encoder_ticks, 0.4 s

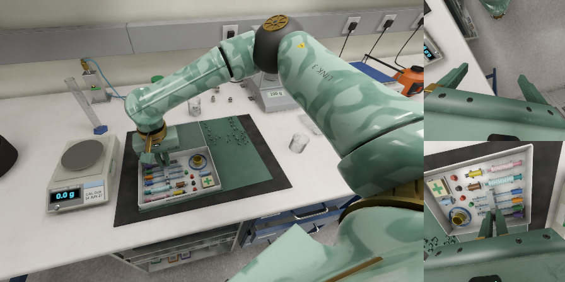R joints 109 21 -117 94 121 -79 107, 495 -93 71, 0 -1 -100, 27 96 -1, 8. L joints 147 86 -120 128 -122 128 -148, 342 382 237, 0 -1 -100, -57 82 0, 110. Torso joints 300. Base. Camera 148 -42 509, 57 -37 -73, -54 -84 0
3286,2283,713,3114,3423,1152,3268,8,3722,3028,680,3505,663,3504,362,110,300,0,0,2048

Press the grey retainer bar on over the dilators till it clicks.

3278,2278,711,3109,3411,1164,3281,0,3722,3028,681,3505,663,3504,362,110,300,0,0,2048
